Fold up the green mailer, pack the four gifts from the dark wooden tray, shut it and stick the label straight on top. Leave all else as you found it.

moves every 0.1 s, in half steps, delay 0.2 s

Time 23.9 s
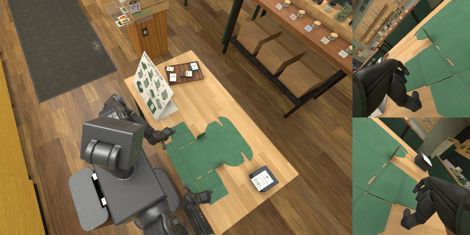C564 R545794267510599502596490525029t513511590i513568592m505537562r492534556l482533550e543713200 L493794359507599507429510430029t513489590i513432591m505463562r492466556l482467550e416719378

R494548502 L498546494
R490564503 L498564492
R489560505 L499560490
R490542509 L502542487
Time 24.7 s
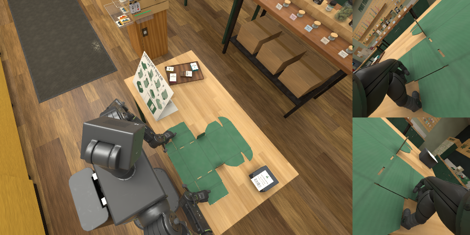C564 R544804269510599502596490525029t513511590i513568592m505537562r492534556l482533550e540719205 L494804357507599507429510430029t513489590i513432591m505463562r492466556l482467550e419724373

R489454514 L507454483e503492511
R487450519t504499500e500496492 L510450478t504501500
R481448529t505499500e473514481 L514448471t505501500
R478450538502498499500t506499501e449532476 L519450461499504498500t507502500
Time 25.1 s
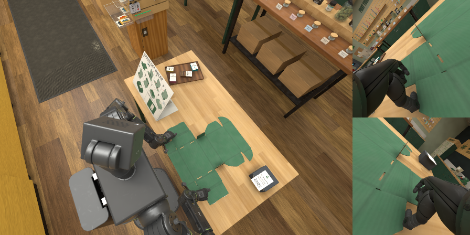C564 R543800270510599502596490525027t509512590i513568592m505537562r492534556l482533550e541718205 L495799355507599507429510431028t509488590i513432591m505463562r492466556l482467550e419724374

R471458549501490498500e441540484 L527456450501510498500
R468466553503480495500t501500500e446538493 L531466443503520497500t501500500
R466478560504466493500t499500500e454534501 L535478435505534494500t498500500
R463488565505454490500e466528506 L536488431506546492500
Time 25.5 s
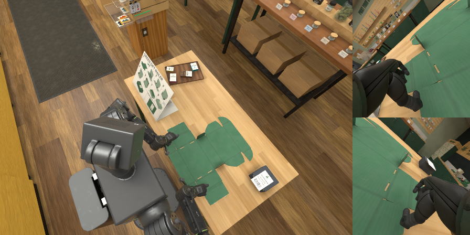C564 R539792277510599503595489528029t515511591i513568592m505537562r492534556l482533550e536721202 L498792349508599507427511433029t515489591i513432591m505463562r492466556l482467550e420724374

R462498568507446488500 L537498430507554488500
R461506566507446488500 L534508431505554488500
R462516560507452489500 L531516436505548490500
R467526550507464494500 L526526446502536493500
